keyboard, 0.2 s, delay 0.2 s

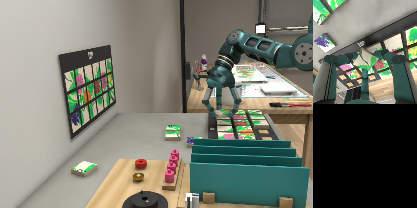R 206 290 886, 0 100 0, 92 0 39, 50, tips 0 -29 151, 30 18 152, -31 18 152. Base. Camera 366, -1 27 96, 100 5 0

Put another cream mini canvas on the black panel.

> r1 x15 B -36 -2 6.0
